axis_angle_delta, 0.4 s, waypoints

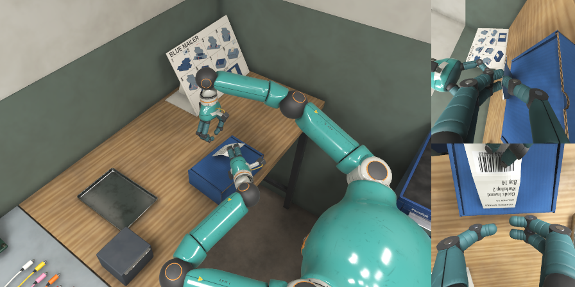R 619 -150 140, -15 7 -99, 13 99 5, 18, tips 0 -18 129, 12 17 131, -12 17 130. L 514 -132 143, 63 -74 -24, -41 -6 -91, 0, tips 0 5 144, 12 -5 146, -12 -6 146. Base. Camera 94 609 1053, 39 -58 -72, -83 -56 0

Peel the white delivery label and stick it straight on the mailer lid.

right position: 0.0 0.0 0.0; gripper: 1.9; thumb: 0.0 0.0 0.0; index: 0.0 0.0 0.0; middle: 0.0 0.0 0.0
left position: -0.9 0.2 -2.0; rotation: 0.15 0.99 0.01 8.2; gripper: 0.0; thumb: 0.0 -2.4 -1.5; index: 0.0 2.4 -1.4; middle: 0.0 2.3 -1.3
base: 0.0 0.0 0.0
